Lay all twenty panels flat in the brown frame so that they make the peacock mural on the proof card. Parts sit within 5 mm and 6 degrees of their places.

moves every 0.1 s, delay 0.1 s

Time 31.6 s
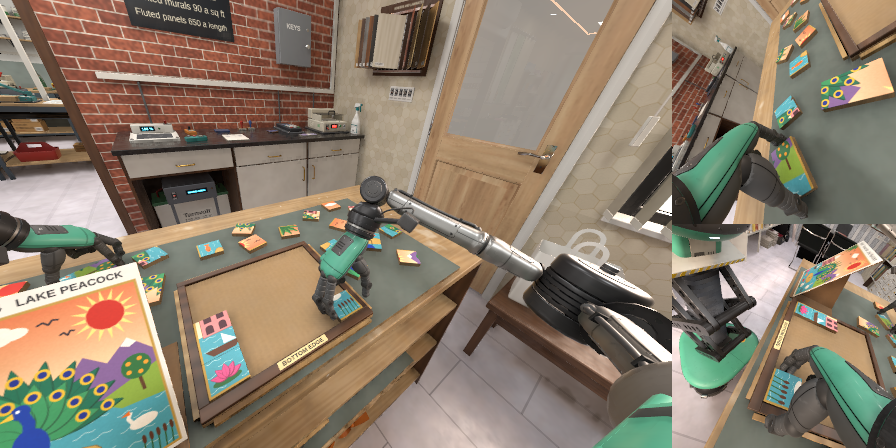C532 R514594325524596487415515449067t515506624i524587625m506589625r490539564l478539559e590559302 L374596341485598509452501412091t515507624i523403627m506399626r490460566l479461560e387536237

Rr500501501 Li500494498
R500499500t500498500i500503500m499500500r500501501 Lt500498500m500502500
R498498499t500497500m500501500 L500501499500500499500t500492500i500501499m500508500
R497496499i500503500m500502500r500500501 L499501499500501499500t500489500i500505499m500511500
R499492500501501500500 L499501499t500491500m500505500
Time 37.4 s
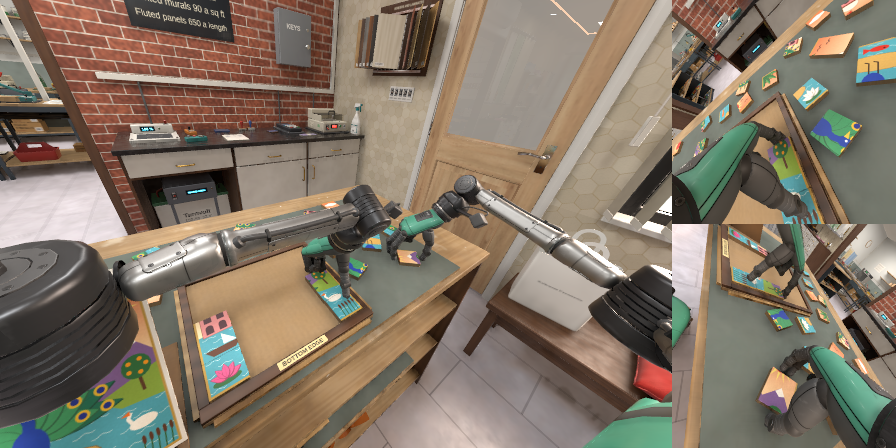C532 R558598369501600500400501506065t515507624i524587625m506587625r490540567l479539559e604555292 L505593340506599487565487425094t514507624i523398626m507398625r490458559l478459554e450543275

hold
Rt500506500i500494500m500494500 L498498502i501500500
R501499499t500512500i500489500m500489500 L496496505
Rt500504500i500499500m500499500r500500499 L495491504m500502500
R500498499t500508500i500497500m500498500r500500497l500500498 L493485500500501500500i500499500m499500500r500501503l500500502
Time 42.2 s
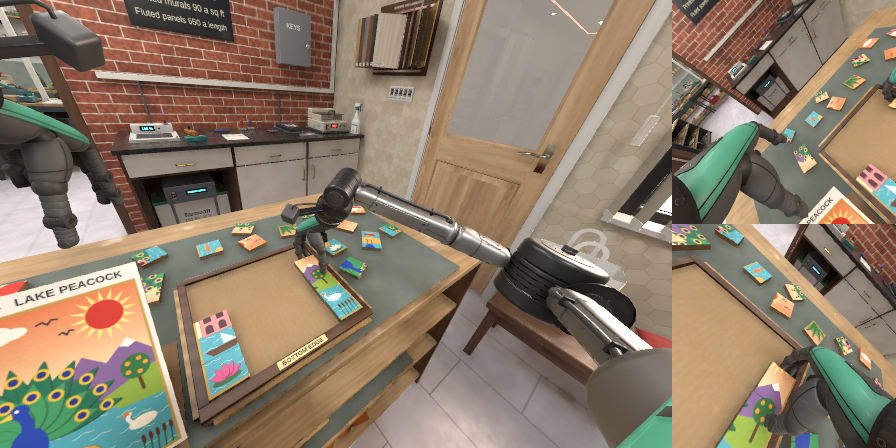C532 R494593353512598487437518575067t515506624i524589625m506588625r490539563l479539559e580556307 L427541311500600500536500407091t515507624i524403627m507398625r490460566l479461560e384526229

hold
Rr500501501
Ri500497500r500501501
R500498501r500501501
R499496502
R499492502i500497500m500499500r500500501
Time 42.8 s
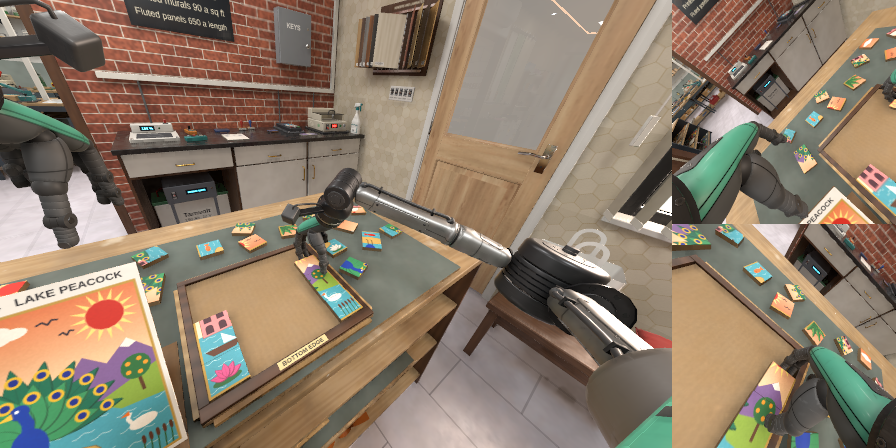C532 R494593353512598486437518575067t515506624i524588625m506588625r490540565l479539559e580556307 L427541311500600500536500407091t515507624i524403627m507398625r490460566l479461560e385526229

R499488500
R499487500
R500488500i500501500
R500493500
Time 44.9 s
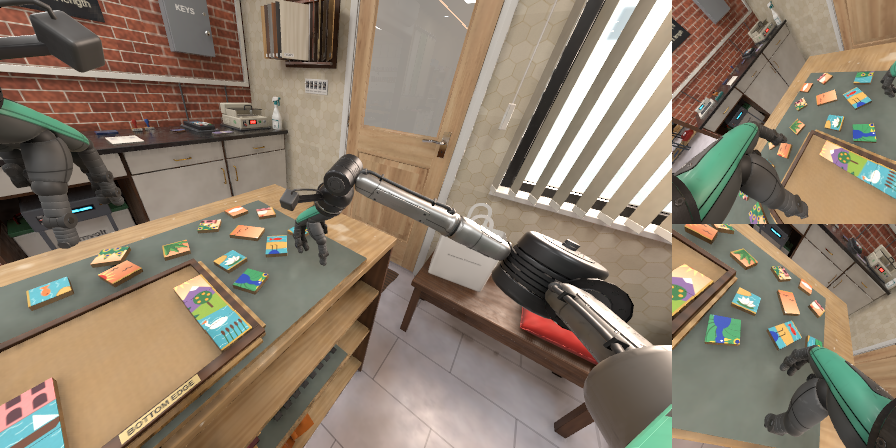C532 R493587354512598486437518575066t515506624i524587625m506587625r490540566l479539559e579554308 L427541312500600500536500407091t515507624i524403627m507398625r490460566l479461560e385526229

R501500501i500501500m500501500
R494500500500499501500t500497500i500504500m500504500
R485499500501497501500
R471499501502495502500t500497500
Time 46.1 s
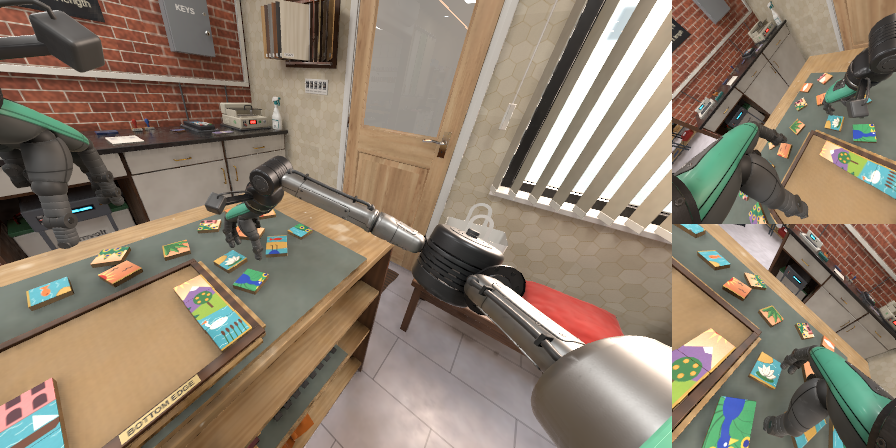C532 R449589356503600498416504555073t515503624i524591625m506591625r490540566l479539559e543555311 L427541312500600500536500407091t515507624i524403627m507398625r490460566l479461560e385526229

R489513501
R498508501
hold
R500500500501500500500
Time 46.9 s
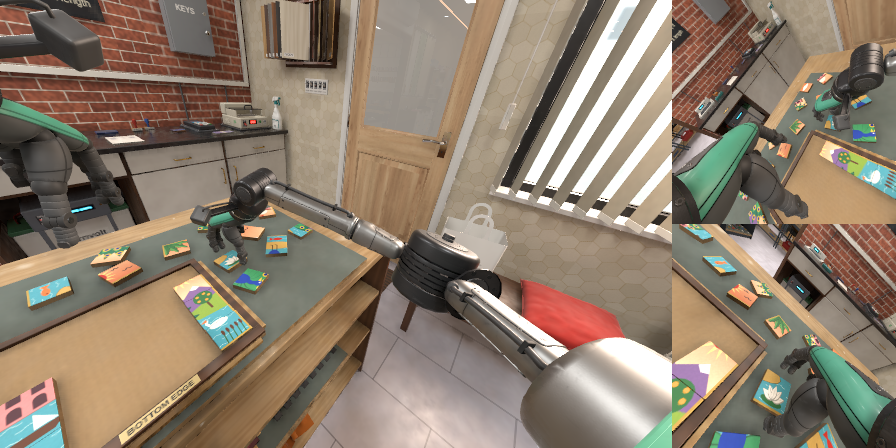C532 R443593357500600500415500552073t515503624i524591625m506591625r490540566l479539559e540557311 L427541311500600500536500407091t515507624i524403627m507398625r490460566l479461560e384526229

R498510498t500508500i500496500m500496500r500500497l500500498
R499508499t500501500i500499500m500499500r499500500l500499500
R500504499t500505500i500497500m500497500r500500499l500500499
Rt500498500i500499500m500499500r500500501l500500501
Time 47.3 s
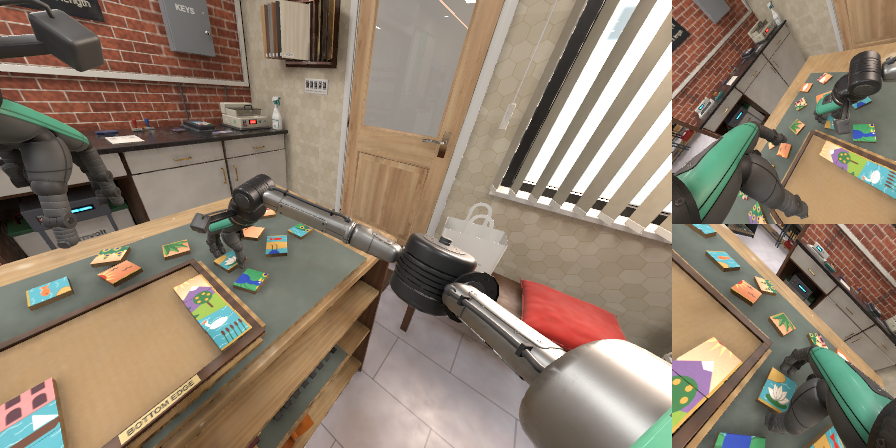C532 R443597356501600500414501551064t515508624i524587625m506588625r490540565l478539559e540558310 L427541311500600500536500407091t515507624i524403627m507398625r490460566l479461560e385526229

hold
Rr500500501
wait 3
R499499500
hold
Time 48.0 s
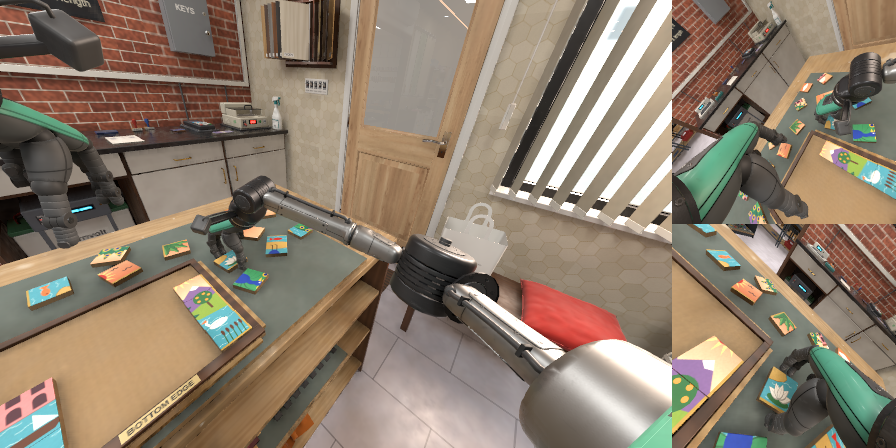C532 R443597356501600500414501551064t515507624i524586625m506587625r490540566l478539559e540558310 L427541311500600500536500407091t515507624i524403627m507398625r490460566l479461560e384526229

hold
hold
R501500500501500500500t500505500i500494500m500494500
Rt500511500i500489500m500489500
Rt500502500i500499500m500499500
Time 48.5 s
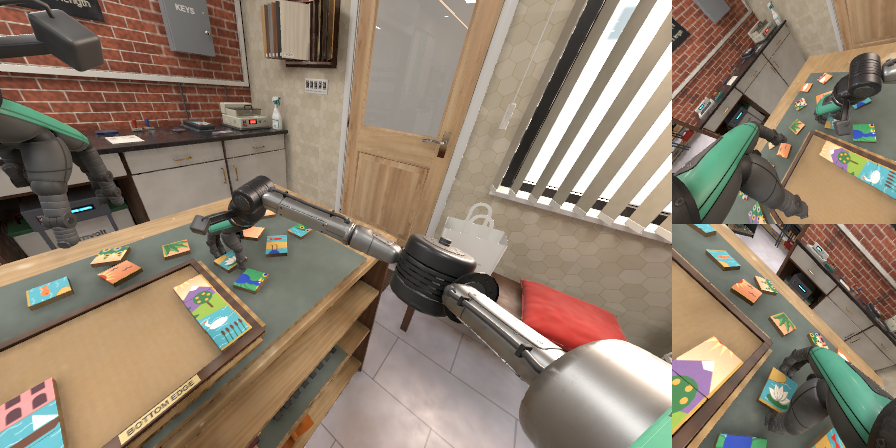C532 R443597356501600501414501551055t515511625i524581625m506581625r490540566l478539559e540558310 L427541311500600500536500407091t515507624i524403627m507398625r490460566l479461560e384526229

R500499500t500506500i500498500m500498500r500501499l501500499
R500492500t500508499i500498499m500498499r500500497l501500497
R500483496
R502477480500501501500t500507499i500495500m500495499r500500497
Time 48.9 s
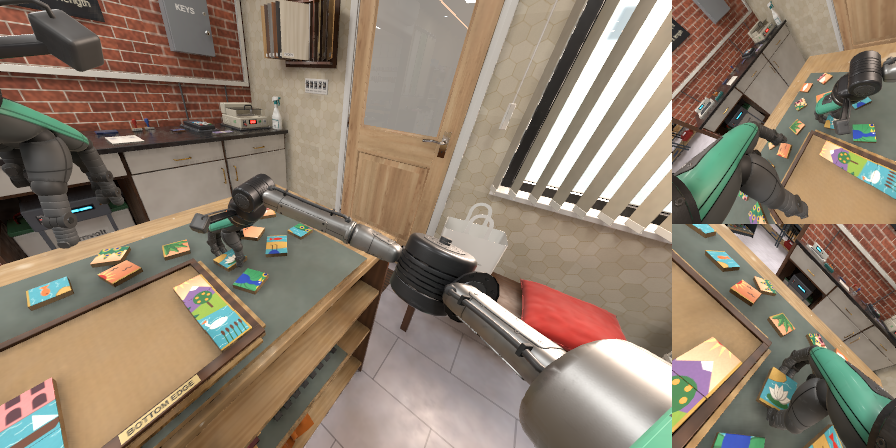C532 R443594356501600501414501551052t515514624i524581625m506581625r490540564l479539557e540557310 L427541311500600500536500407091t515507624i524403627m507398625r490460566l479461560e384526228

R505477461500502500500t501508499r500500497l501500498
R506484445500504500500i499495500l501501498e520498503
R507492434499505500500r500500497l500500498e518501502
R508498429499505500500r500500497l500500498e513504500
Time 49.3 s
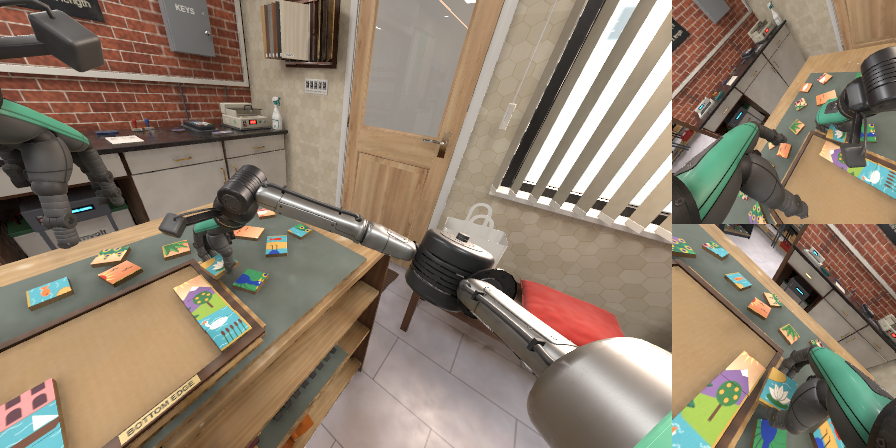C532 R445587335500600501417499556051t515514624i524580625m506580625r490540561l479540555e548557312 L427541312500600500536500407091t515507624i524403627m507398625r490460566l479461560e384526229

R508501428499505499500e505506499
R507502433499505499500r500501498l500501498e498505499
R506504441499505500500e493506498
R503508459499503500500e494506498
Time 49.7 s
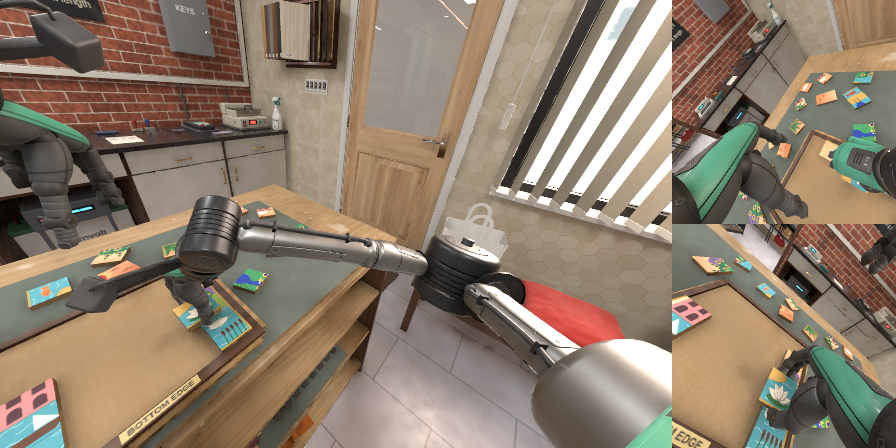C532 R448588307500600501421499562051t515514624i523580625m506580625r490541558l479540552e549559311 L427541312500600500536500407091t515507624i524403627m507398625r490460566l479461560e384526229

R502509478t500508500r499501499l500501499
R501508491499501499500
hold
R500500500i500496500r500502499
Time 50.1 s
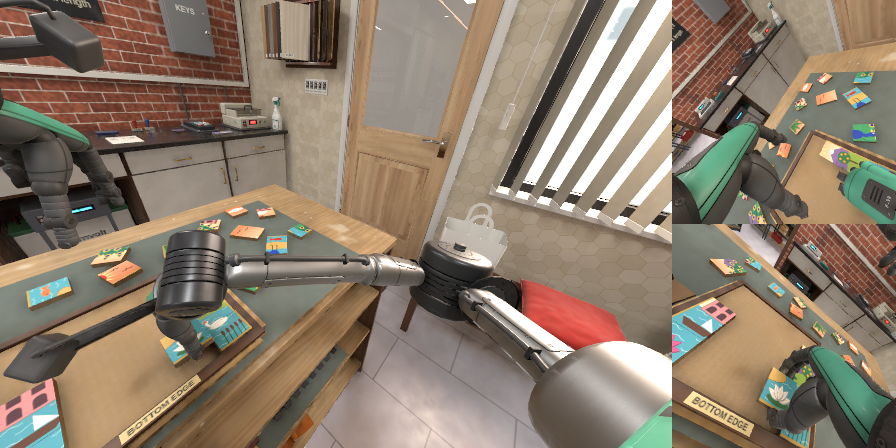C532 R448591301500600500423500563051t515513625i523580625m506580625r490541557l478541552e547561311 L427541312500600500536500407091t515507624i524403627m507398625r490460566l479461560e384526229

hold
R500500500
R500505500
R499510500500500499500
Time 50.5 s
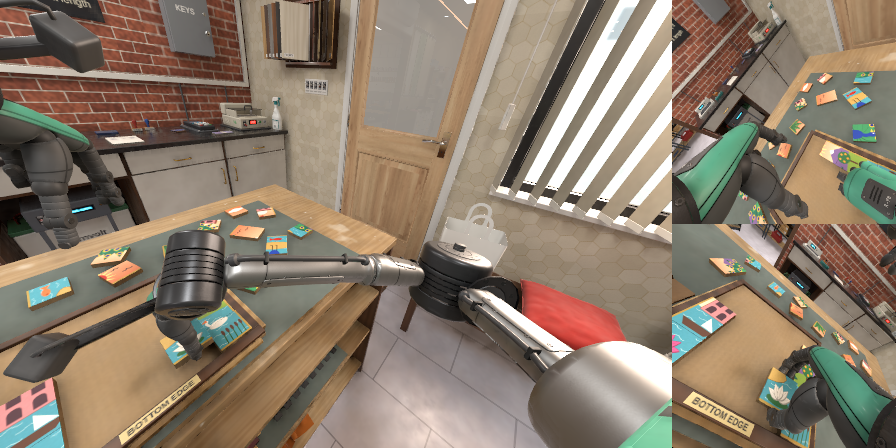C532 R448591301500600500422500563051t515513625i524580625m506580625r490543556l478541552e548561311 L427541312500600500536500407091t515507624i524403627m507398625r490460566l479461560e384526229

R500511501
R501508501
R502504501
R502502501
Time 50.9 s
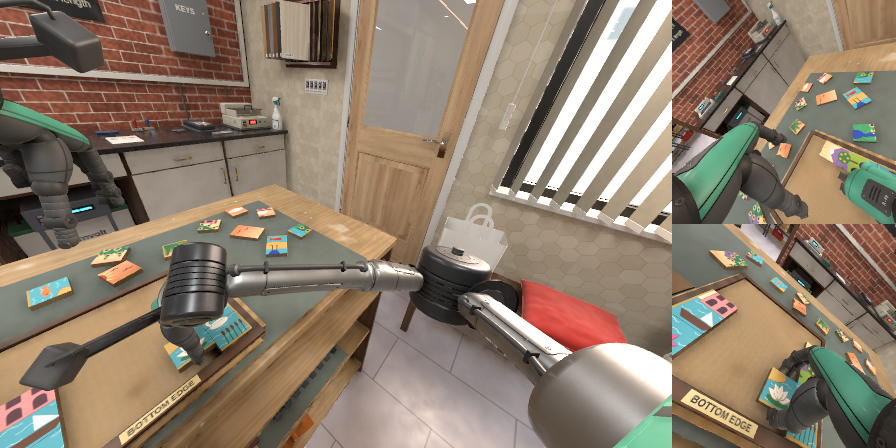C532 R448595302501600500422501563051t515513625i524580625m506580625r490543556l478541552e548563310 L427541312500600500536500407091t515507624i524403627m507398625r490460566l479461560e384526229

hold
R501500500500501500500
hold
hold
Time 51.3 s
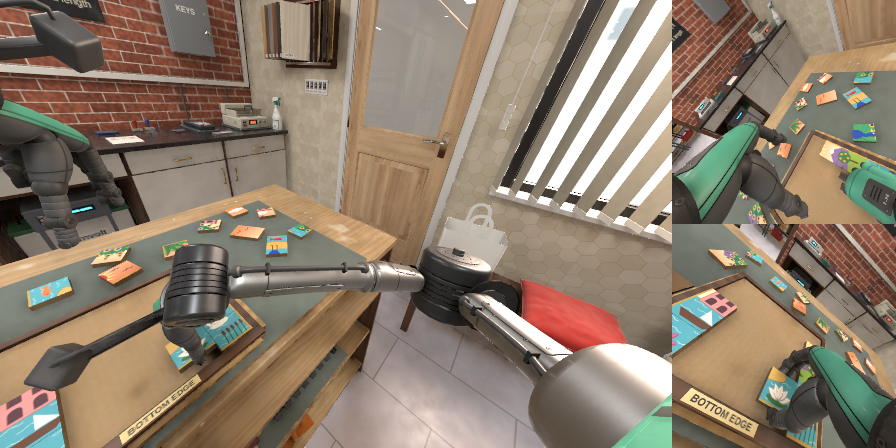C532 R448595302501600500423501564051t515514625i524580626m506580625r490543556l478541552e548563310 L427541312500600500536500407091t515507624i524403627m507398625r490460566l479461560e384526229

R501500501t500506500i500497500m500497500
Rt500502500i500499500m500499500
R501500501499500499500t500499500i500501500m500501500
R500499502498499497500t500499500i500501500m500501500
R500497502495496493500t500498500i500502500m500502500
R500496502493493491500t500498500i500503500m500503500
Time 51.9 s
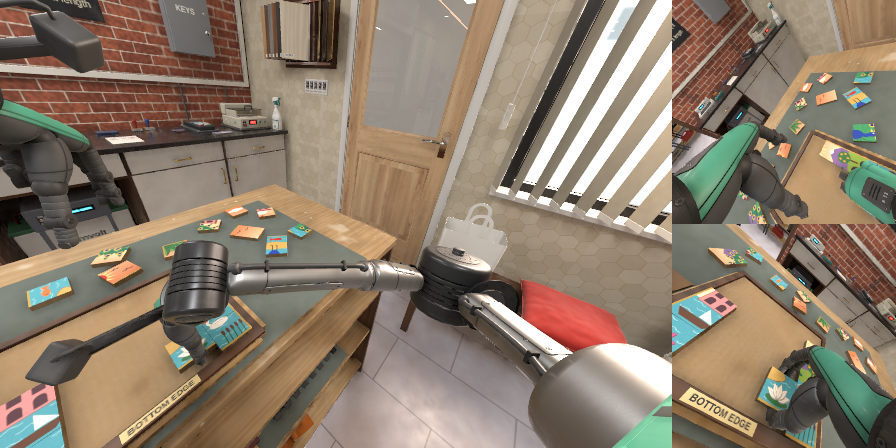C532 R449595302504600497422505563054t516512625i524581626m507582625r490543556l478541552e547562310 L427541312500600500536500407091t515507624i524403627m507398625r490460566l479461560e384526229

R501496500494494492500t500494500i500506500m500506500r500499501l500499501
R504497497496497495500i500506500r500498504l500499504
R509498493i499504500m500503500l500499503
R513499492499500499500t499499500r500497504l501498504
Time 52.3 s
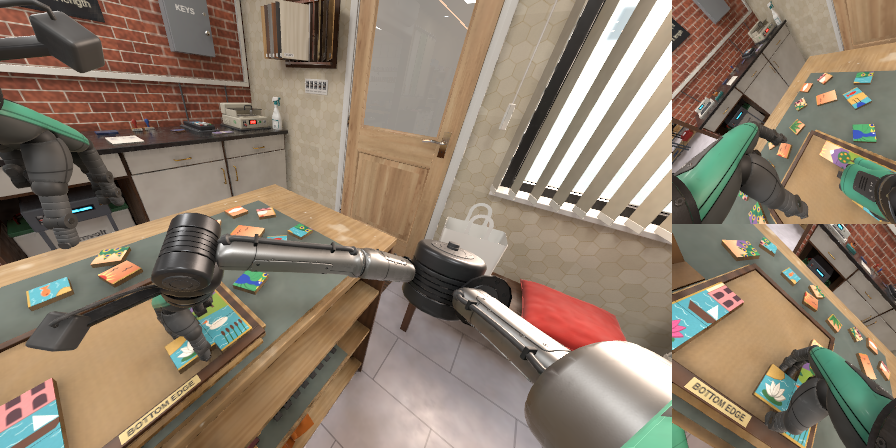C532 R450594302514598490419517557066t516507625i524588626m507587625r490541559l478540554e546561311 L427541312500600500536500407091t515507624i524403627m507398625r490460566l479461560e385526229

R512499493i500499500r500499505l501498503
R508500495i500499500r500500505l501499503
hold
R501500499r500500502l500500502
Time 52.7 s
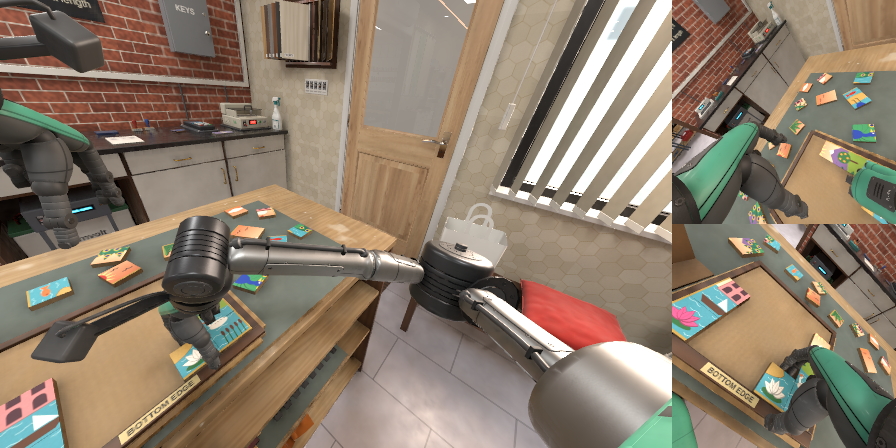C532 R454594299515598490420518557067t515506625i524588626m507588625r490540564l479538557e548561311 L427541312500600500536500407091t515507624i524403627m507398625r490460566l479461560e384526229

Rr500500501
Ri500498500l500500501
Rm499499500
Ri500497500e500501500 Le500491495
Le501481489
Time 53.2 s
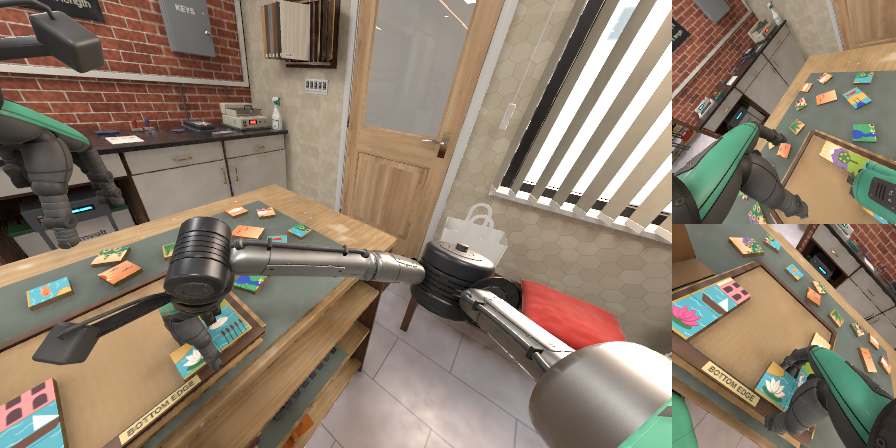C532 R455594299515598490420518557067t515506625i524589625m506588625r490540566l478539559e548561311 L427541312500600500536500407091t515507624i524403627m507398625r490460566l479461560e384526229

Le502480489
Ri500497500e501497501 Le503480489
Le504479489
Le505478488
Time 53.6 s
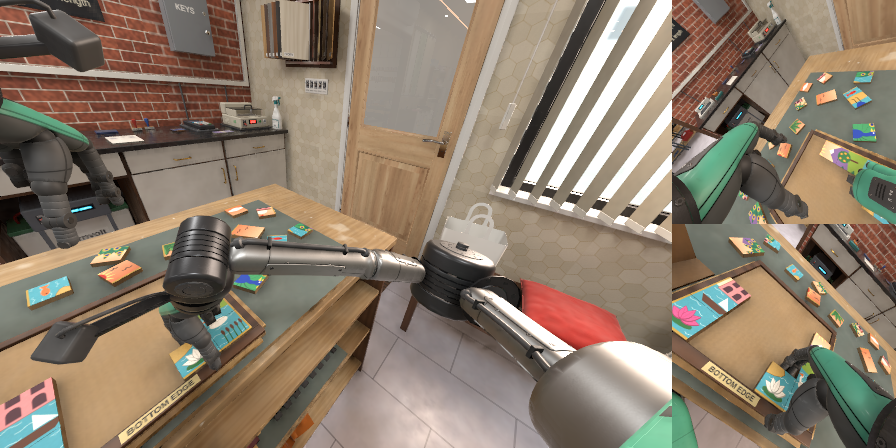C532 R454594299515598490420518557067t515506625i524588625m506588625r490540566l478539559e548560311 L427541312500600500536500407091t515507624i524403627m507398625r490460566l479461560e386516223

Ri500497500m501499500 Le506479489
Ri500496500 Le506481490
Rm501498500
L500499499
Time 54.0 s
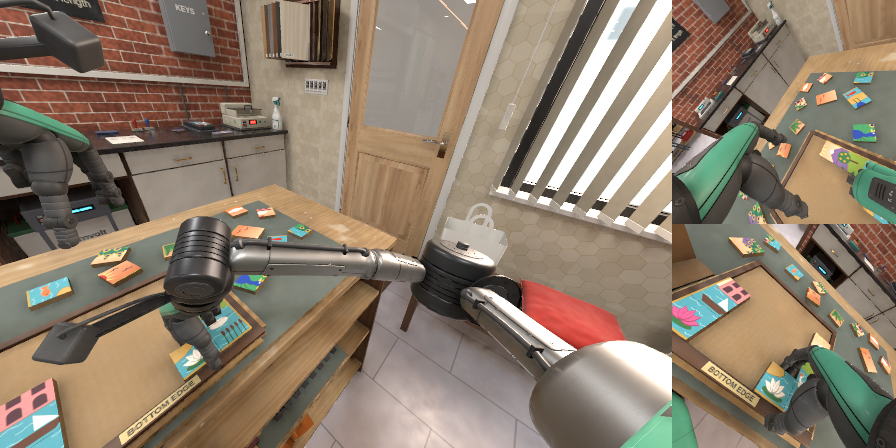C532 R454594299515598490420518557066t515506625i524588625m507588625r490540566l478539559e548560311 L427541312500600500536500407091t515507624i524403627m507398625r490460566l479461560e388509219

hold
hold
hold
R500498500t500497499i500500501m500503500 L494502497500497500500t500496500m500504500
R498496502 L485505494500493500500t500495500i500502498m500509500
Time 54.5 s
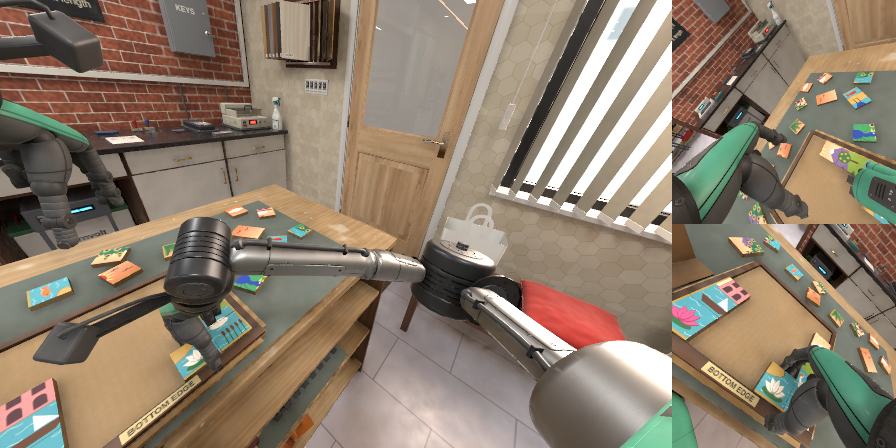C532 R454594299515598490420518557066t515506625i524588625m507587625r490540566l478539559e548560311 L427541311500600500536500407091t515507624i524403627m507398625r490460566l479461560e388509219

R499491504i500501500m499504500 L471510489500487500500t500495500i500504498m500510500
R501487509t500498500i500502499 L459515484500482500500t500496500i500505498m500505500e491511480
R507487525501500501500m500501500 L448519480500477500500t500495500i500501499m500503500e490514476
R513489543502500502500i500502500 L443521478500475501500t500498500e490517476
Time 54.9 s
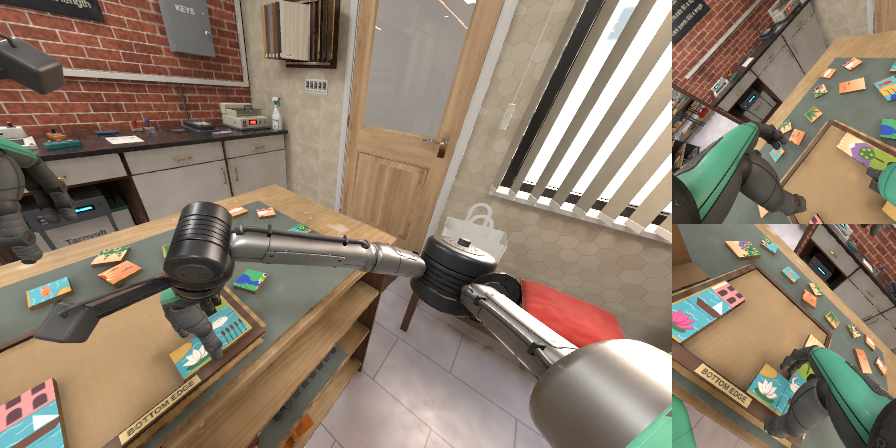C532 R455589305515598490419518557073t515503624i524589625m506591625r490540566l478539559e550558312 L410547305501600500559500419077t515500625i523408625m506408625r490460566l479461560e384514211

R517493557502500503500 L442521478499474501500t500493501i500503501m500505500r500500498l500500498e491519479
R519496563502500504500 L442521478499473501500t500499500i500502500m500501500r499500500l501500500e493518481
R520499565502500503500 L441522478499473501500t500495500i500504500m500502500r500500499l500500499e494518483
R519499566502500503500 L440521478500473501500t500501499i500500499m500498500r500500501l500500501e495517485
